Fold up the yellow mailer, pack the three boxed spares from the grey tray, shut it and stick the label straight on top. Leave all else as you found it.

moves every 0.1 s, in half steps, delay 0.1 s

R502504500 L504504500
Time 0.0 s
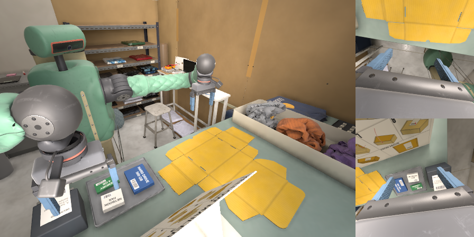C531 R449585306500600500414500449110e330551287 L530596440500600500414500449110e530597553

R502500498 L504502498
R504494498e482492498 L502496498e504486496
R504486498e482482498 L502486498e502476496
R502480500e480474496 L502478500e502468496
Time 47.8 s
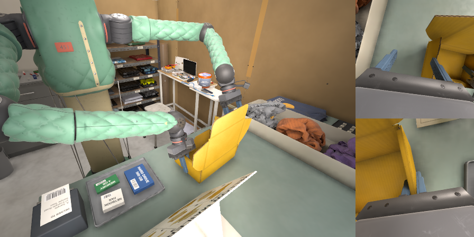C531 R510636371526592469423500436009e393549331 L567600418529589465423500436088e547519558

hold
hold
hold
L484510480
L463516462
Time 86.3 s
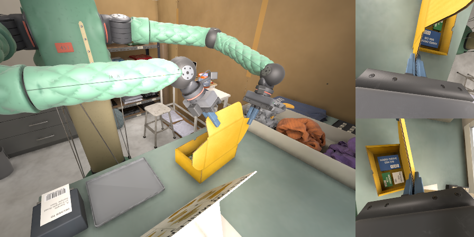C531 R532576368559581501558458430002e386527322 L574595399464589473436498577002e555525531

R500510504470500477500
R500510504470500477500
R500512504470500477500
R502512502470500479500
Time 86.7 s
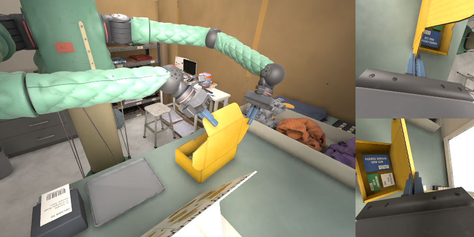C531 R531577369573567484548434442002e383531321 L574595399464589473437498577002e555525531

R502512502470500477500e480530496
R502512502470502477500
R502512502472500477500
R502512502472500479500
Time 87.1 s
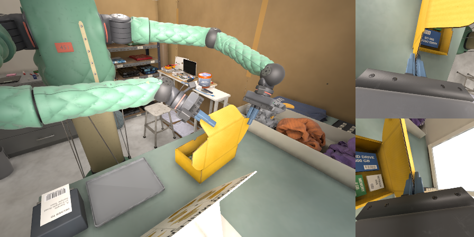C531 R531578370583548472534416458002e381538321 L574595399464589473436498577002e555525531

R502512500470500477500
R504514500470500477500e485542505
R504514500472502477500e487536505
R504512500470502477500
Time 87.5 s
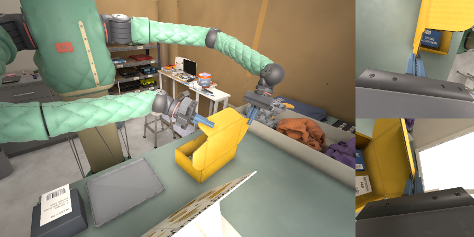C531 R530580371590526464519404477002e380548323 L574595399465590474436498577002e555525531

R504512500472502479528
R504510498483502488500
R504508498494500495500
hold
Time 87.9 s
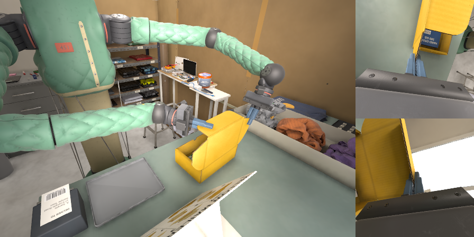C531 R530581371592506461504400495002e379555325 L574595399465590474436498577002e555525531

hold
R504504498500502502500
hold
hold
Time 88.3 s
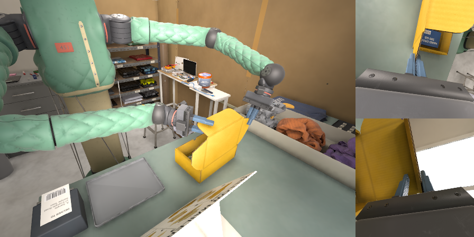C531 R530581371592506461504400495031e379555325 L574595399465590474436497577002e555525530

hold
R495502491511500509500
R487496487524500520500
R483492486528500523500e473448469
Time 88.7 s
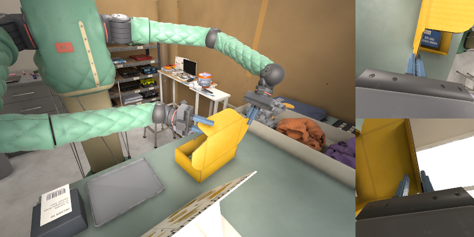C531 R530581371591510461507401492031e379554325 L574595399464590474437497577002e555525530

R485494489528500523500e475448471
R485494489528500525500e474450473
R485492487530500525500e474444473
R485492487530500525500e474444475
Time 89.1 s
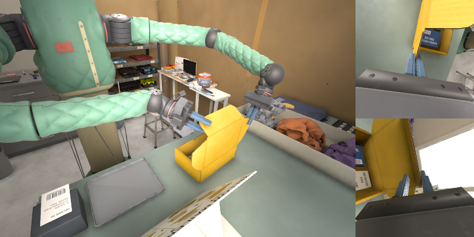C531 R525579368588533465524407471030e376544320 L574595399464590474437497577002e555525530

R487494487528500525500e474448477
R486496483528500525500e474450479
R486496481530500525500e472448479
R486498479530500523500e472448481
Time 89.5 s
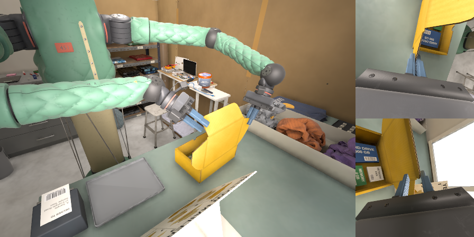C531 R522577365579555474539421453030e373533316 L574595399464590474436497577002e555525530

R487502473528500525500e473452483
R489504471528500525500
R489506473528500525500
R489510471530500525500
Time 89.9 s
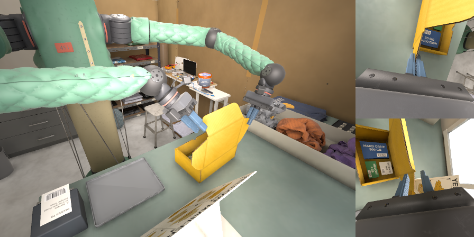C531 R518576359568572488551441438030e370523314 L574595399464590474436497577002e555525531

R489514473530500525500
R490518475528500523500e481494492
R490522475528500523500 Le500492502
R490526477530500525500
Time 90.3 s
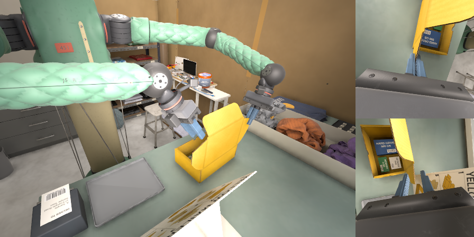C531 R515578354554584505560466427030e369521313 L574595399464590474436497577002e555525531

R490530479530500525500
R490534481528500523500
R492528481526500523500
R497518488517498514500
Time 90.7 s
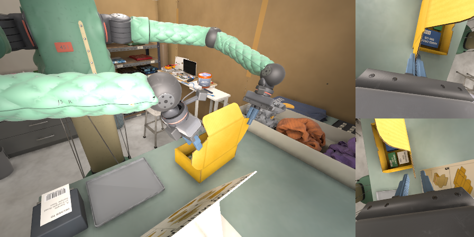C531 R512583349539589524563493423030e370526314 L574595399464590474436497577002e555524530

hold
hold
hold
hold
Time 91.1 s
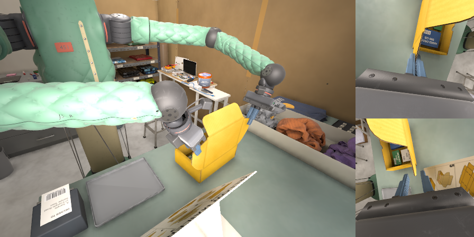C531 R511585347534589531564503423030e371528315 L574595399464590474436497577002e555524531

hold
R513532507500502502500
R523558516
R522556518e505524507
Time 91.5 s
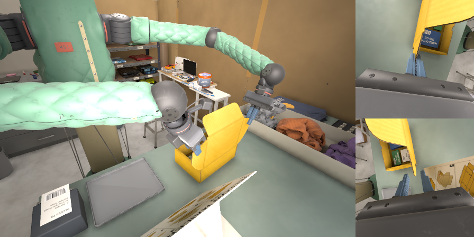C531 R512587348533589531564503423030e372529315 L574595399464590474436497577002e555524531

R515534511e496508500
R508518505
hold
hold
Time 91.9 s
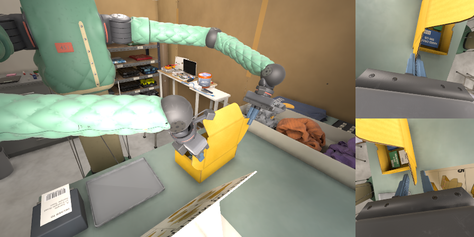C531 R515595351533589531563503423030e376533317 L574595399464590474436497577002e555525531

R502504498500500500470
hold
hold
hold
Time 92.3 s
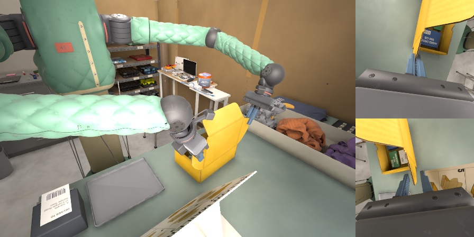C531 R515595351533589531563503423018e376533317 L574595399464590474436497577002e555525531

hold
hold
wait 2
R499502506498516500500 L498504504498484502500
R495502514498530498500 L493504507496470500500
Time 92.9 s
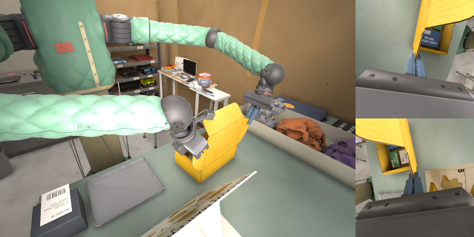C531 R515595351533589531563503423002e376533317 L574595399464590474436497577002e555525531

R492502517496536498500 L489502511496464500500
R494502518496536498500 L487502513496464500500
R496504516498536498500e477478488 L487504511496464500500
R499506514498536498500 L489506507496464500500
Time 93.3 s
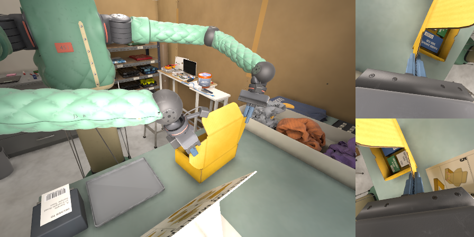C531 R513595354541589519543500410002e372530315 L571595402474590464419500559002e553523540

R499506514498536498500 L489508505496464500500
R498506516498538498500 L487508507494464499500
R500506516498536496500 L485506507494464499500
R500506516498536496500 L485506507496464500500
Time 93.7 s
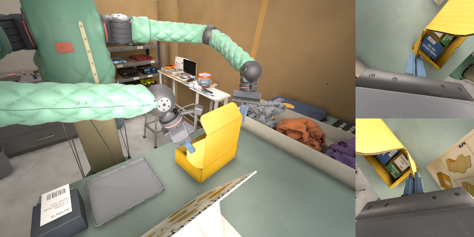C531 R512595357547588505516497401002e372527315 L568595404486589456406503535002e551521548

R502506516498536498500e500498500 L485506505496464502500e494488522
R504506517498536498500e504498502 L488508503494466501500e496490518
R505506515498536496500e506506503 L488508501494466499500e495494514
R504508517500536496500e508512505 L486508501494464499500
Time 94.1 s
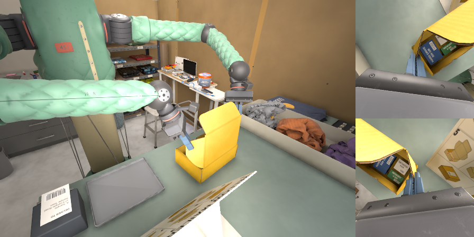C531 R511595361549587491489495401002e374527316 L565595405500587451400504508002e549520553

R507506515500534496500 L488506501496466502500
R507506515500536498500 L488506499496466502500
R509506513502536498500 L488506497496464502500
R511506513502536498500 L488506495498464504500
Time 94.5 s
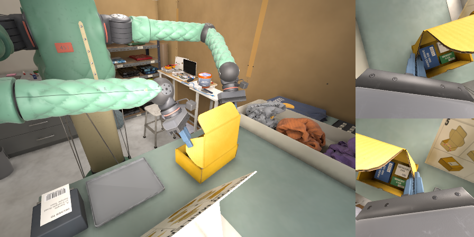C531 R511596364547585477463495407002e379530318 L561596405513585450402504481002e549520554

R513506511502536498500e521508512 L491506493498464504500
R513506511502536498500 L491506493498466504500
R513504509502536498500 L491506493498466502500
R513504509502536498500 L491504493498464502500
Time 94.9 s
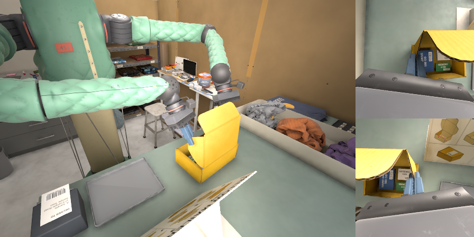C531 R513596367541585466439498421002e386533323 L558596404525585454411502455002e550521552

R513504507502534498500 L491504491498464504500
R511506509500532496500e519508514 L493506491496468502500
R503512512491522489500e509504507 L490514501487480493500
R492518517481508484500e494504497 L489520515479494484500
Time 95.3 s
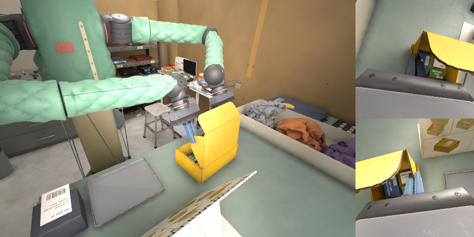C531 R515596369533584457420500439002e393536328 L556596403535585460425500433002e551523546

R486520521476500482500e490506495 L486522521476500480500
R486520517476500480500e488510495 L486522519476500480500
R489526515476500480500e494512499 L488528517476500482500
R491528513476500480500e498512502 L491530515476500482500
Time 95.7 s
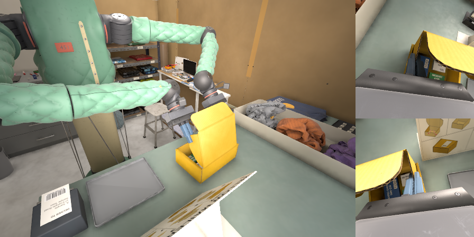C531 R512599373542571444419502442002e394538329 L552599406547571448427498432002e549525553

R491528513476502480500e502514504 L493530513476500482500
R493530513476502480500e503516506 L493532513476500480500
R493530511474500479500e505516509 L493530513476498480500
R493530511474500479500e507518511 L493532511476498480500
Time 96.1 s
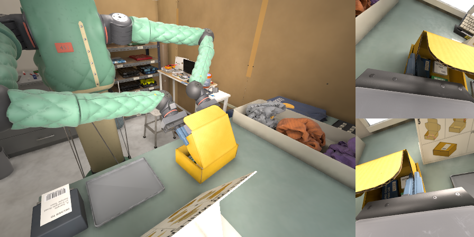C531 R510604376552552432419504441002e396542331 L550604409556552436426497432002e547528556

R493532509476502480500e509522513 L493532509476500482500
R495530510478502480500e511518513 L495530508477500484500
R498520504485500489500e503510506 L498522504487500489500
Re496502498
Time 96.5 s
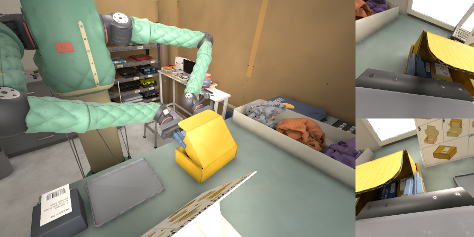C531 R508610379558531425420505441002e400546335 L548610411563530428426495433002e547534555

hold
L502504500
hold
R504504500
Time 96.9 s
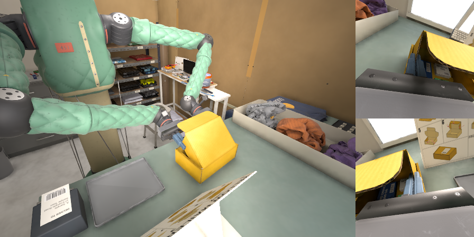C531 R508611379559529424420505440002e400547335 L548611412563528428426495433002e547535555

R502504498498500498518
R500504496
R489502505495498506519 L502504500500500502500
R474496524490490517500e497468488
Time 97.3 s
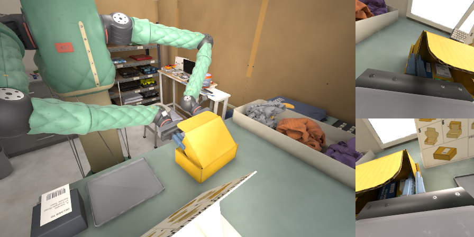C531 R507611378559528424420505440017e400547335 L548611412563528428426496433002e547535555

R464490537487484527500e501450486
R462488541487484529500e503450488
R462486539485484529505e503452490
R460484536485482531500e503446490
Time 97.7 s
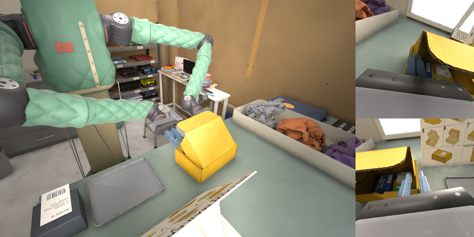C531 R500608385561532427427487433021e401539334 L548611412563528428426495433002e547534555

R463480535487482531503e503440490
R467476533487484531500e507440495
R477472532485484529504e510440499
R489468529485484531500e514436503
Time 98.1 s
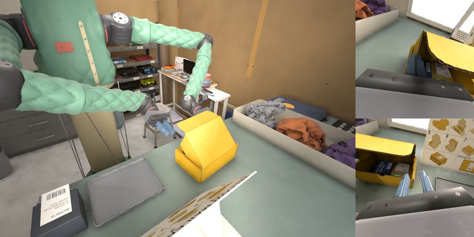C531 R491603393563538432442464427029e404527333 L548611412563528428426495433002e547534555

R503464526487484531505e515432508
R516460526487484529500e519428512
R524456524485482529505e519424516 Le500502498
R530456523487482531500e516428518
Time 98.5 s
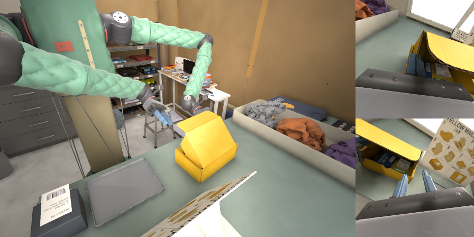C531 R491594399562545435462445426038e409513336 L548611412563528428426495433002e547534555

R532456519487484531504e514426517 L504504498
R534458517485484529500e516426522
R539466514485482529504e512430519
R543474510487482531500e514438525
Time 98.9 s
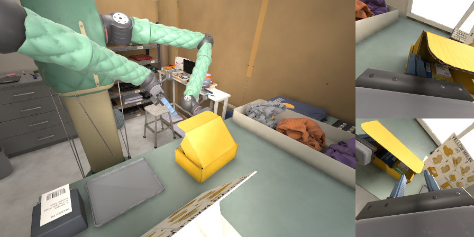C531 R497584404559551438485431429047e413498341 L548611412563529428426495433002e547534555

R548484501487484529503
R553494495487484529500
R559502490485482529503
R561506488485482529500
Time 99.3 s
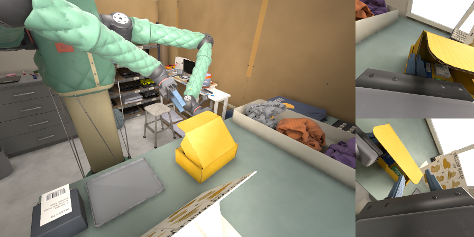C531 R506580405555558440510424436054e418488347 L548611412563528428426495433002e547534555

R560512486487484529503e517470528
R558516485487484529500
R545522490490486521500
R529532495495494512500e506516503
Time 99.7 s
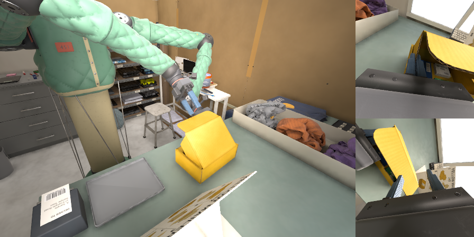C531 R519581402549563440535422447060e423483355 L548611412563528428426495433002e547534555

R518532496e497538486
R510524497e492540479
R508516497500500498500e490526481
hold
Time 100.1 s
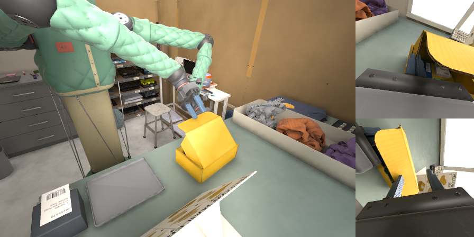C531 R523586401548564440541423450060e425490354 L548611412564527428426495433002e547534555

hold
R506508499
hold
L504506500500500502518
